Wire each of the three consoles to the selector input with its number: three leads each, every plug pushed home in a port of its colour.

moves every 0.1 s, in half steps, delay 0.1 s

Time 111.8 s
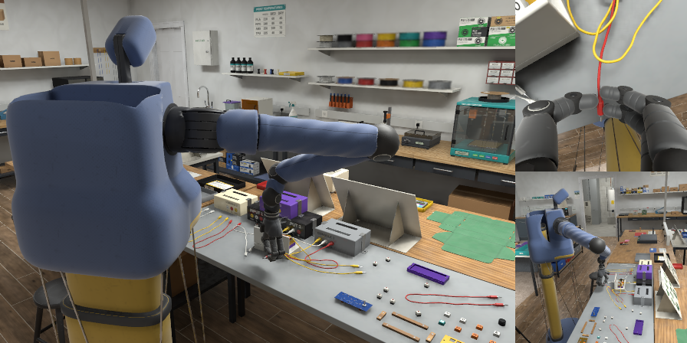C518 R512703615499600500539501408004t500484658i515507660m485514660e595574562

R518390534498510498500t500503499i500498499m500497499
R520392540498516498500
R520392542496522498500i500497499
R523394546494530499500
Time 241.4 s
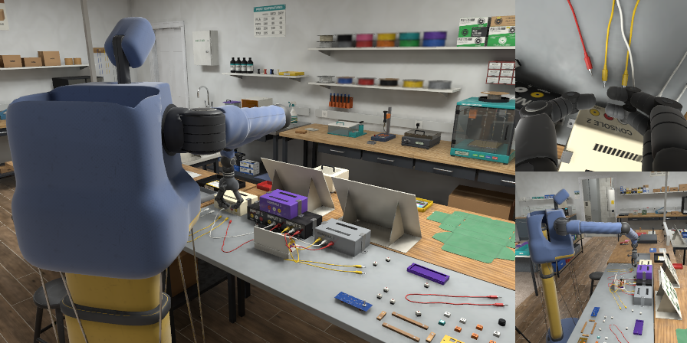C518 R457711750500600500409500541015t500481658i515518660m485518660e517575672

R498496498
hold
hold
hold
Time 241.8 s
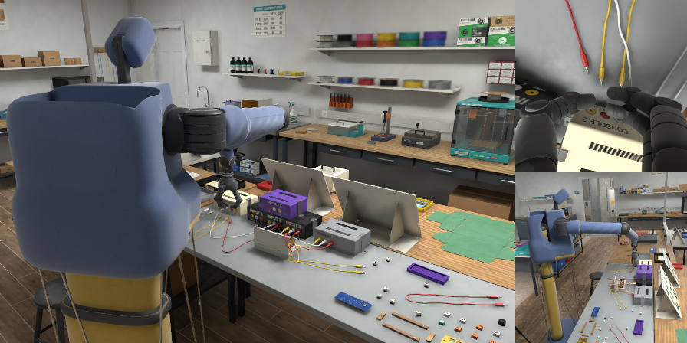C518 R457710750500600500409500541015t500481658i515518660m485518660e517575672

R502508476500492500500t500496500i500504500m500504500e508504497
R505520451500482500500e519502492
R508526435500478500500
R507528429500476500500
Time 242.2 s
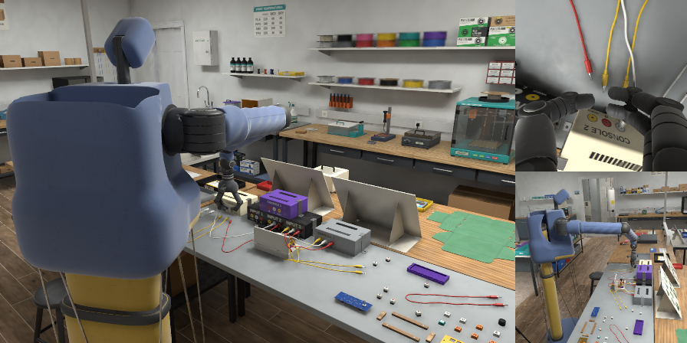C518 R458714743500600500406500533021t500477658i515521660m485521660e522575670

R507532429500476500500
R506532437500478500500
R502532460500486500500
R500528484498494500500
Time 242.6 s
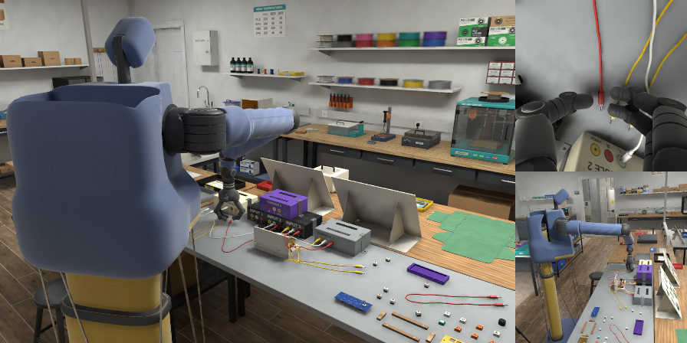C518 R460721729500600501401500517022t500477658i515522660m485522660e528578666

R502514496
R504500498500500500500e498500502
R508494497
R512494495
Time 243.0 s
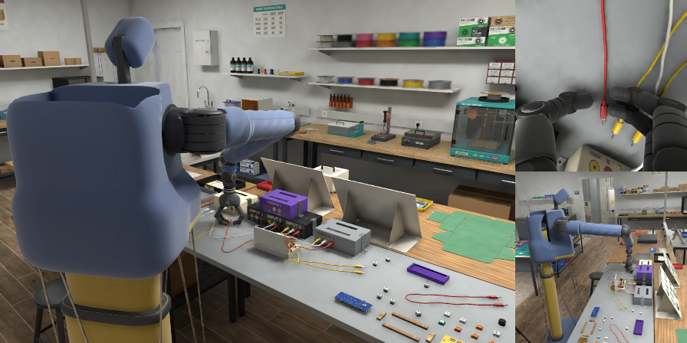C518 R461724728500600500401500515023t500477658i515522660m485522660e528579666

R518496494
R520498496
R518498496
R516498496
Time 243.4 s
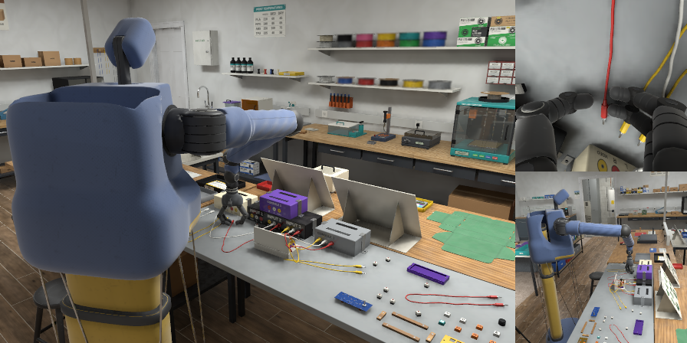C518 R465724727500600500401500515023t500477658i515522660m485522660e531578664

hold
R502496498
hold
hold
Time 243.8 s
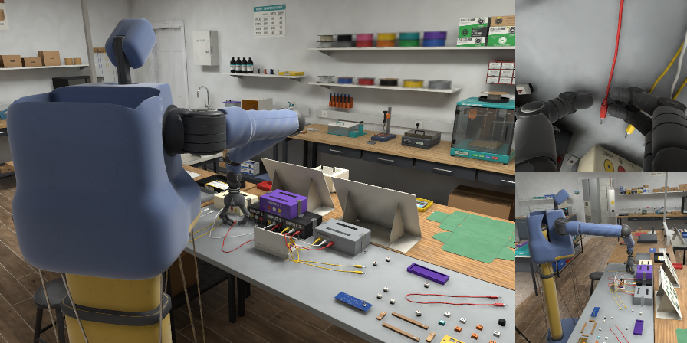C518 R467724727500600500401500515023t500477658i515522660m485522660e532578663

hold
hold
hold
R496478502t500504500i500496500m500496500
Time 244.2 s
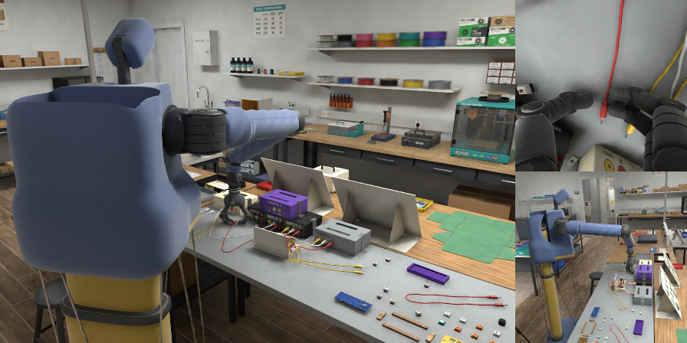C518 R467724727500600500401500515023t500477658i515522660m485522660e532578663

R491458509500502500500t500505499i500497499m500497499
R481444532500512500500t500504500i500497500m500497500e481474514
R471442553500522500500t500503499i500497499m500497499
R463450572500528498500t500507496i500494497m500494497
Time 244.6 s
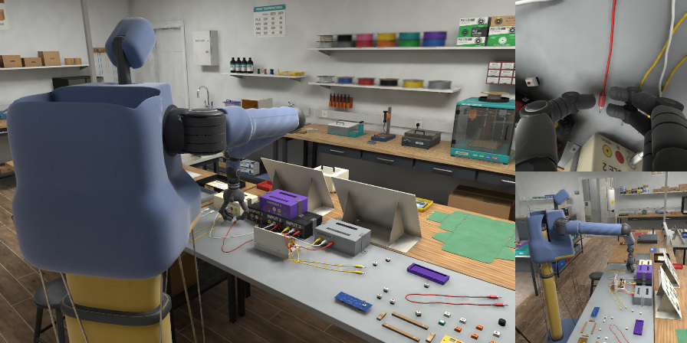C518 R464715732499600501402499521015t500481658i515519660m485519660e529573666

R461470576500530498500t500500499i500499500m500499500
R468488564500524500500t500503499i500497499m500497499
R478498544500514500500t500496503i500502502m500503502
R490500519502506500500
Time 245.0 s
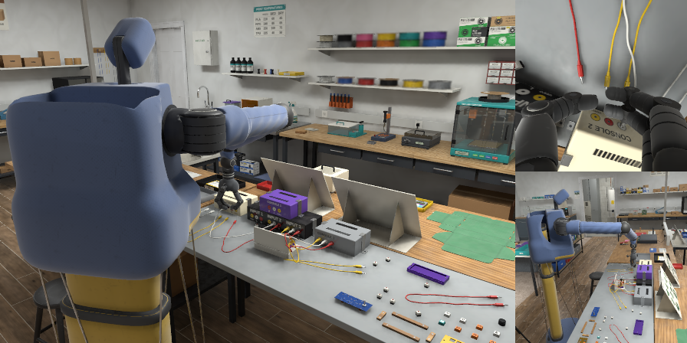C518 R457710747500600500408500540009t500484656i515515659m485515659e517575672

R494498503502502500500
Rm500501501
Ri500501500
R496500496
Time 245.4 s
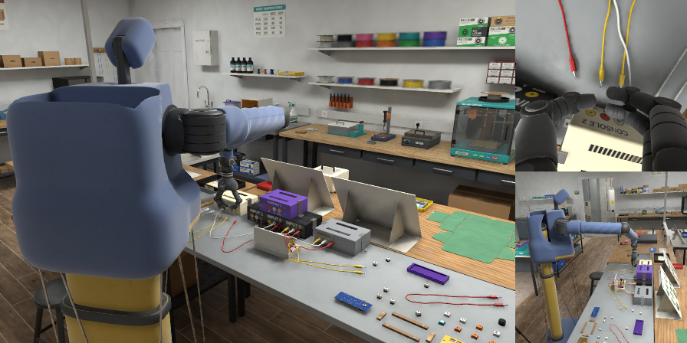C518 R457711749500600500409500541014t500481658i515517660m485518660e517575672

R493510487502500502500
R487522473502500504500e511514493
R484532461503500506500
R480534458503500508500
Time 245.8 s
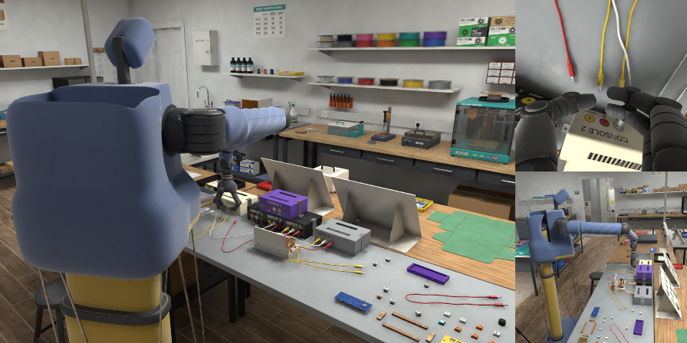C518 R455714745498600501409498541014t500481658i515518660m485518660e520578670

R484536463503500506500
R488534477502500504500
R493528487
R496520496
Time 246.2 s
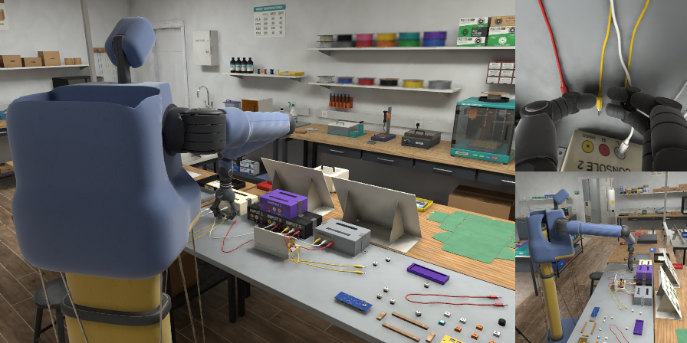C518 R452723739494600503409494541014t500481658i515518660m485518660e523584668

R498510498
hold
R502504496500500500500
hold
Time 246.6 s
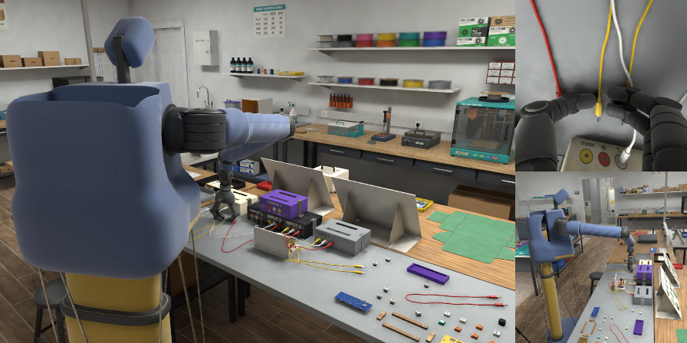C518 R452724739493600503409493541014t500481658i515518660m485518660e523585668

Rm500499500
R498502498
hold
hold
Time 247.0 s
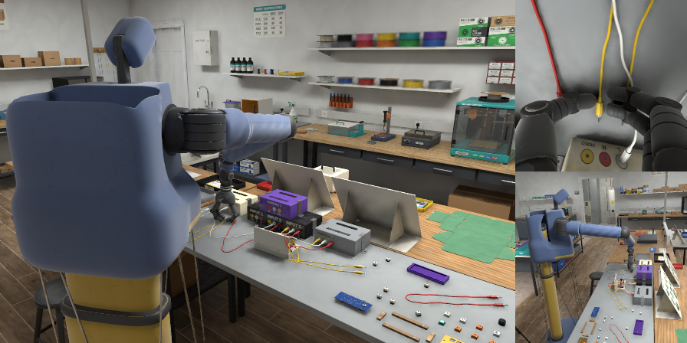C518 R452724739493600504409492541014t500481658i515518660m485518660e524585667

hold
hold
R500500498
Rt500504500i500496500m500496500
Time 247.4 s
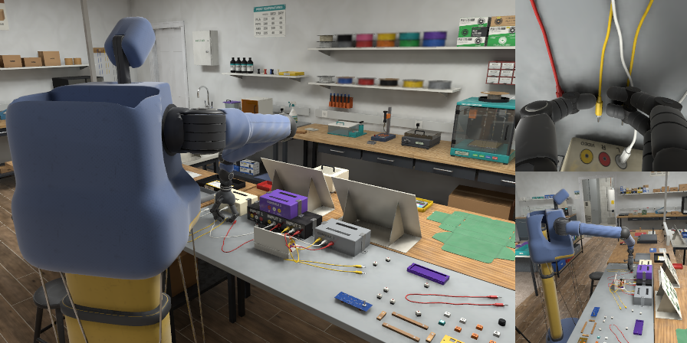C518 R452724739493600504409492541014t500481658i515518660m485518660e524585667

R500500500t500505500i500495500m500495500
hold
Rt500504500i500495500m500496501
Rt500503500i500495500m500496501
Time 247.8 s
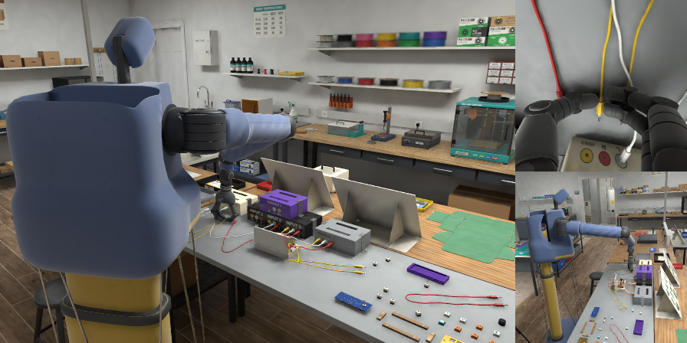C518 R452724739493600504409492541006t500485658i515513660m485514659e524584668

Rt500498500i500495500m500501500
Rt500498500i500495500m500502500
Ri500495500
Ri500495500
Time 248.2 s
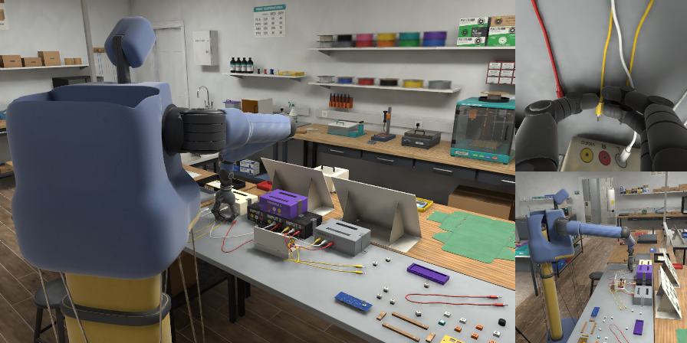C518 R452724739493600504409492541004t500484659i515508660m485514659e523584668

Rt500501500i500500499
Rt500503499i500499499m500498500
Rt500504498
Ri500498499
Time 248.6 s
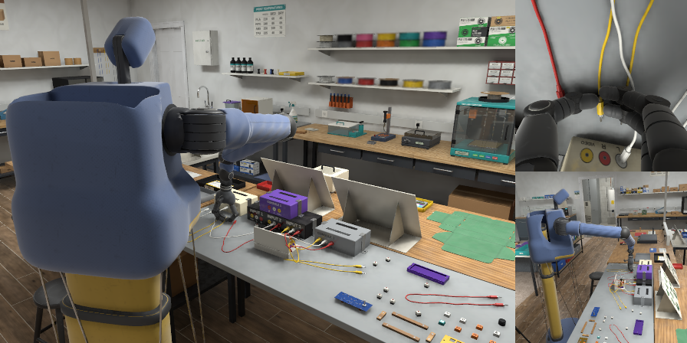C518 R452724739493600504409492541002t500485659i515506660m485514659e523584668

R500496498
R500488496
R498482498t500503499m500497499
R498478498
